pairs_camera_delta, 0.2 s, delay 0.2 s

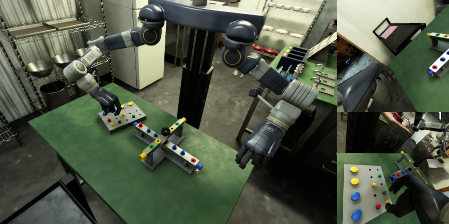R -274 -2 876, -5 77 64, 99 13 -8, 33, tips 15 23 125, 24 71 125, 7 71 125, -10 40 66, -21 39 59. L 246 147 579, -7 77 64, 75 -38 54, 37, tips 15 -21 125, 23 -72 125, 6 -73 125, -10 -40 66, -21 -39 60. Base. Camera 1527, 6 -77 -64

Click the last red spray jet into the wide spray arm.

R: position x=-24 y=+7 z=+18 rotation rx=+0.6 ry=-0.3 rz=+0.4 grip=+1 thumb thumb_x=+0 thumb_y=+0 thumb_z=+0 index index_x=+0 index_y=+0 index_z=+0 middle middle_x=+0 middle_y=+0 middle_z=+0 ring ring_x=+0 ring_y=+0 ring_z=+0 little little_x=+0 little_y=+0 little_z=+0 | L: position x=+0 y=+0 z=+0 thumb thumb_x=+0 thumb_y=+1 thumb_z=+0 index index_x=+0 index_y=+0 index_z=+0 middle middle_x=+0 middle_y=+0 middle_z=+0 ring ring_x=+0 ring_y=+0 ring_z=+0 little little_x=+0 little_y=+0 little_z=+0 | base forward=+0 left=+0 turn_left=+0.0
